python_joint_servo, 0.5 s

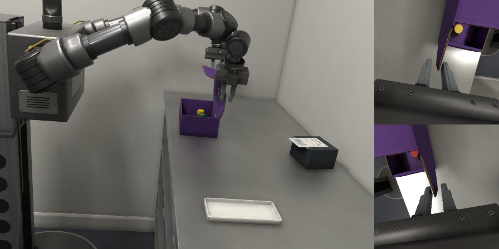R joints 122 0 -134 56 -49 58 -106, 666 -70 181, 0 27 -96, 100 -7 -2, 20. L joints 118 10 -146 40 -66 70 -150, 686 264 181, -1 -28 -96, -100 7 0, 20. Torso joints 685. Base. Camera 356 -1336 543, 13 93 -35, 99 -10 11
right.servo_j([2.123, 0.007, -2.340, 0.977, -0.851, 1.004, -1.851])
right.gripper.move(0.020)
left.servo_j([2.053, 0.170, -2.546, 0.701, -1.147, 1.220, -2.612])
left.gripper.move(0.020)
torso.move(0.685)
base.move(0.000, 0.000, 0.000)

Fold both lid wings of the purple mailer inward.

right.servo_j([2.123, 0.009, -2.336, 0.983, -0.852, 0.997, -1.848])
left.servo_j([2.043, 0.161, -2.546, 0.677, -1.179, 1.225, -2.644])
torso.move(0.686)
